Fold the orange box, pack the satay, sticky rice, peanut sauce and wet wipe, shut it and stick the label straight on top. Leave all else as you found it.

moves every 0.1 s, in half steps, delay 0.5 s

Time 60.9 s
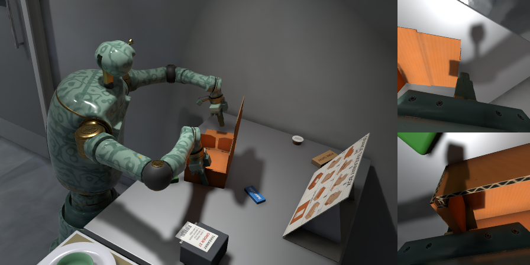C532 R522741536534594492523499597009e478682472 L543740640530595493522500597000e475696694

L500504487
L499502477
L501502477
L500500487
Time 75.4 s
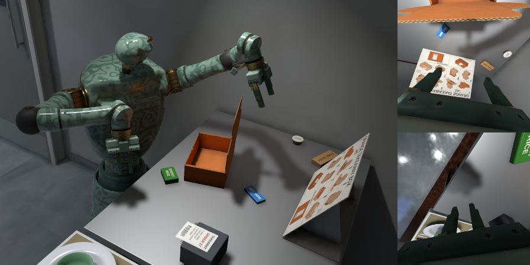C532 R443714514510593464596500527026e366665522 L571657553539590481551496586097e546646625

B498516467
B499513474
B499509483
B499505491
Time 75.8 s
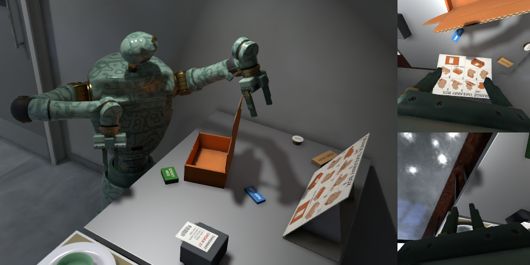C532 R431714519504593463599500511026e356665538 L564657536536590475565496576097e550646611

hold
hold
hold
hold
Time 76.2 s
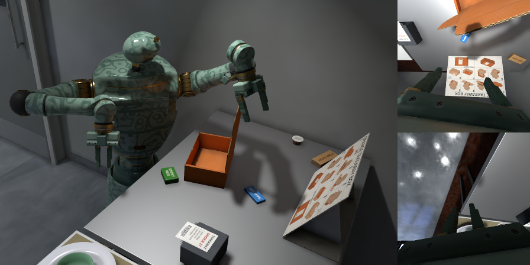C532 R425714521501593463600500502026e352665547 L559657528533590472571496571097e552646604

hold
hold
R500506500 L500506500
R500520500e502496501 L501520498e501506504
